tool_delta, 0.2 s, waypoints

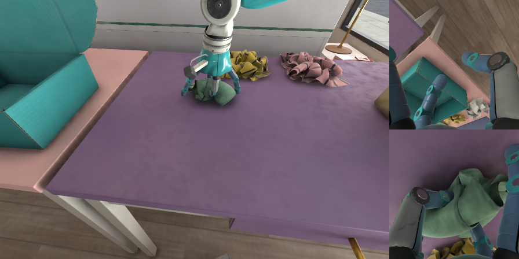R 45 258 406, -1 99 14, -8 -14 99, 8, tips 0 -7 119, 75 0 122, 0 14 119, -75 0 122. L -312 -16 18, -1 100 1, -2 1 -100, 30, tips 0 22 123, 95 0 110, 0 -21 123, -93 0 111. Base. Head -18 45. Camera 1085, 0 71 71, 100 0 0

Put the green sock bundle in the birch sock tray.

R500502491500500500492t500515489i500500500m500476484r500500500 L500500500500500500501i501500498m500500500r497500497 B500500500 E500499
